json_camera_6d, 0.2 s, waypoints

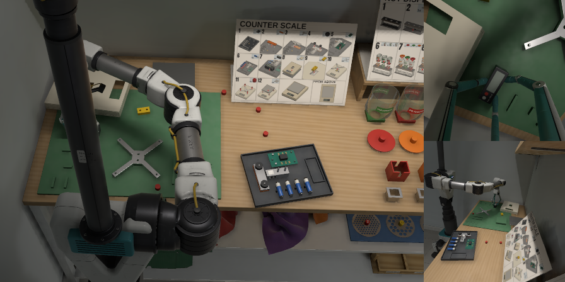R -428 -43 1667, -5 58 81, -11 80 -59, 45, tips 0 -24 201, 27 16 200, -26 17 200. Base. Camera 2161, 5 -59 -81
{"arm": {"position": [-0.428, -0.043, 1.667], "rotation": [0.993, 0.115, -0.023, -0.106, 0.803, -0.586], "gripper": 0.045, "thumb": [0.000, -0.024, 0.201], "index": [0.027, 0.016, 0.200], "middle": [-0.026, 0.017, 0.200]}, "base": [0.000, 0.000, 0.000]}

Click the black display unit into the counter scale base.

{"arm": {"position": [-0.428, -0.044, 1.667], "rotation": [0.993, 0.114, -0.024, -0.106, 0.803, -0.587], "gripper": 0.030, "thumb": [0.000, -0.001, 0.194], "index": [0.016, -0.002, 0.195], "middle": [-0.015, -0.001, 0.196]}, "base": [0.000, 0.000, 0.000]}
